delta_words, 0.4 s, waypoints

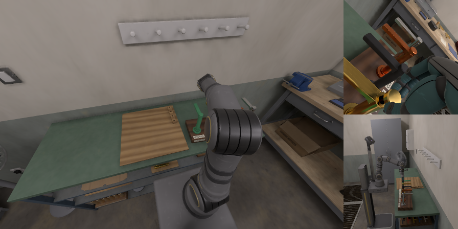R 252 459 464, 0 100 0, 99 0 17, 18, tips 13 22 104, 18 52 106, 4 52 105. Base. Camera 689, 0 73 68, 100 0 0

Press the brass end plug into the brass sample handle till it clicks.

R down 2 away 1 close 15t502516496i499488496m500496498 B500500500
